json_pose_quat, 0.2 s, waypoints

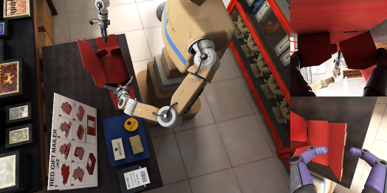R 455 -230 34, 15 36 -92, 11 -93 -35, 46, tips 0 -32 130, 0 31 130. L 424 95 45, 9 -88 -47, 100 8 3, 126, tips 0 92 135, 0 -91 136. Base. Camera 441 700 1191, -13 -38 -92, -97 23 4
{"right": {"position": [0.455, -0.230, 0.034], "rotation": [0.183, -0.979, -0.042, -0.084], "gripper": 0.046, "thumb": [0.000, -0.032, 0.130], "index": [0.000, 0.031, 0.130]}, "left": {"position": [0.424, 0.095, 0.045], "rotation": [0.386, 0.587, 0.626, -0.339], "gripper": 0.126, "thumb": [0.000, 0.092, 0.135], "index": [0.000, -0.091, 0.136]}, "base": [0.000, 0.000, 0.000]}

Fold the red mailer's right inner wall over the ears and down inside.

{"right": {"position": [0.453, -0.202, 0.019], "rotation": [0.153, -0.983, -0.042, -0.097], "thumb": [0.000, -0.032, 0.131]}, "left": {"rotation": [0.387, 0.587, 0.625, -0.339], "thumb": [0.000, 0.090, 0.137], "index": [0.000, -0.088, 0.138]}}
